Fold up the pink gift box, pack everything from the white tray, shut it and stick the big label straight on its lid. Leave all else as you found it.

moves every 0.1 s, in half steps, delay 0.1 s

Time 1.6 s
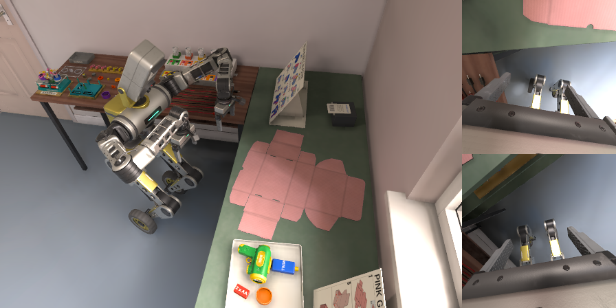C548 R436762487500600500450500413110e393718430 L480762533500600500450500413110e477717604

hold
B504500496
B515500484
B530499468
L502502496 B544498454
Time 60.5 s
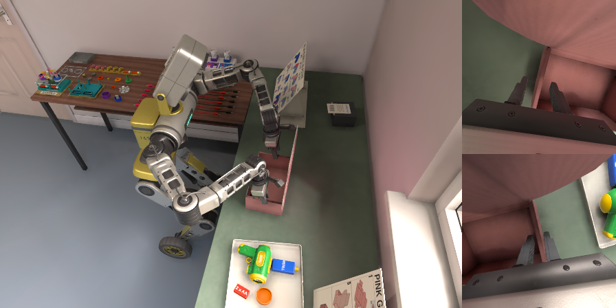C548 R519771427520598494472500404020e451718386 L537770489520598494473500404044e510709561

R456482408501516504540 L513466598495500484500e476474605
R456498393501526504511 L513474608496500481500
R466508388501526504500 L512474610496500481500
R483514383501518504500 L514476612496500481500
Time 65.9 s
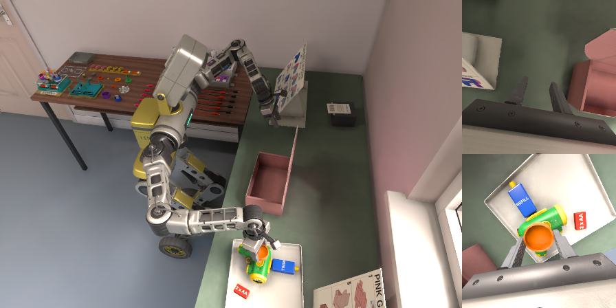C548 R510769374512599492450500413056e431721379 L541759525540591489473500404044e497705600

R496488625501490502500
R500490624503488500500e522488506
R502494623503488500500e533480511
R505494624500488500500
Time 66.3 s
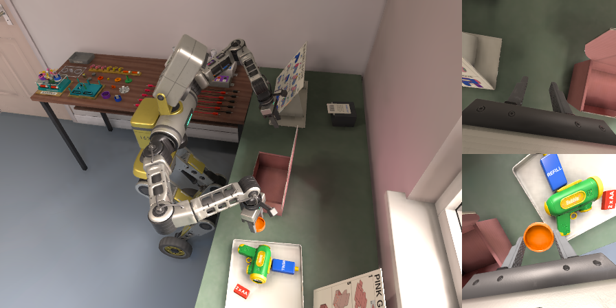C548 R509767401513599494457500410056e433719379 L541759525540591489473501404044e497705600

R509498623500486500500
R514502622501486502500
R516504622501488502500
R516508618502488499500
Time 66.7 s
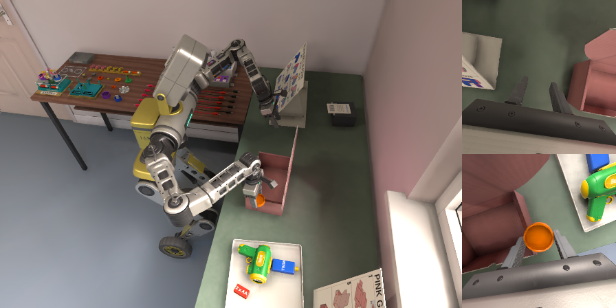C548 R511766427513599495466499406056e445716384 L541758525540591489473501404044e497705600

R512526590502490499500e559498536
R509548558502494499500e537504523
R505570526
R500582507
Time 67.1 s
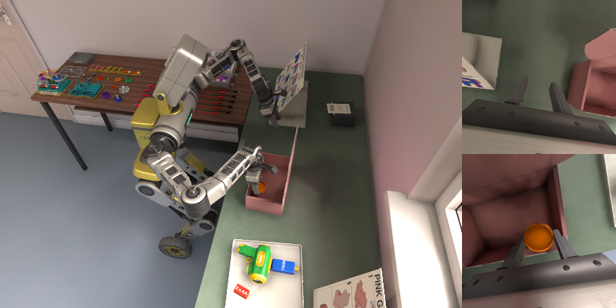C548 R513774444514599496472500404056e458715391 L541759525540591489473501404044e497705600

R500586500
R499582498
R499560498
R500532500
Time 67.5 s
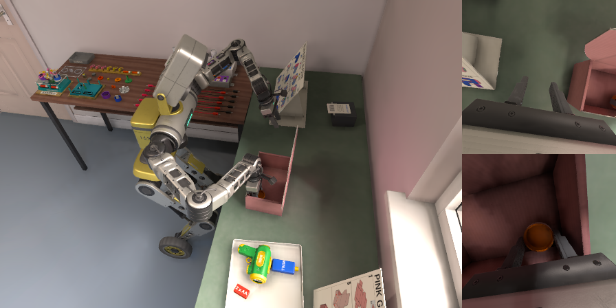C548 R513791444513599496472500404056e460723392 L541759525540591489473500404044e497705600

R500512500
R502504499500500500510
R502504499500500500507
R501504502
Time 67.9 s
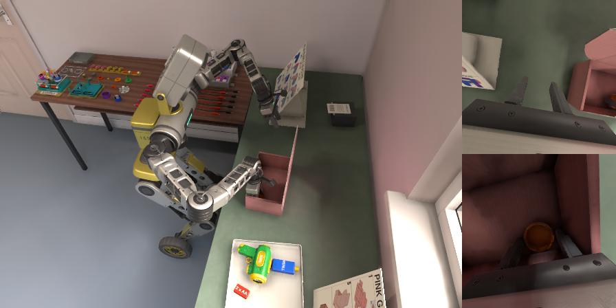C548 R513794444514599496472500404066e461725392 L541758525540591489473500404044e497705600

hold
hold
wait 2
R501452502
R503402500e489454496
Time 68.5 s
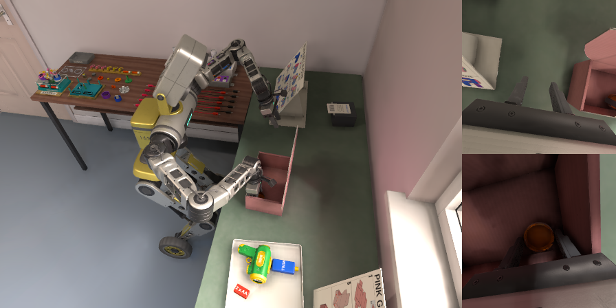C548 R513793445513599496472499404063e461725392 L541759525540591489473500404044e497705600

R502378499e489442498 Le499494498
R494388492501500502487e485450496
R482420459
R471458421500502500500
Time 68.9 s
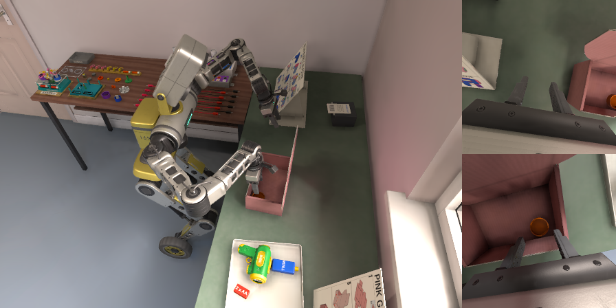C548 R512769443514599496472500404049e458715391 L541758525540591489473501404044e497704600

R472486396500506500500
R477498385498510501500
R479504381498512501500
R478506380500510500500
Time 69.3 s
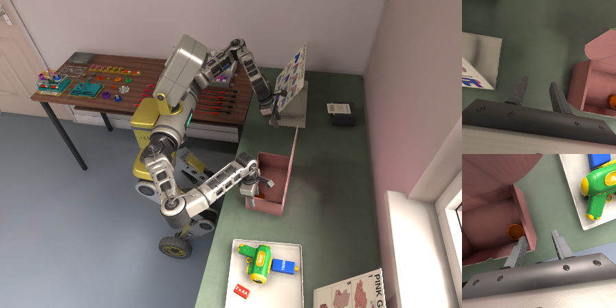C548 R507766421513599495467500406050e443717383 L541759525540591489473500404044e497704600

R479508381500508500500e427512479
R477510382498508501500
R476512384498508501500
R474514382500506500500
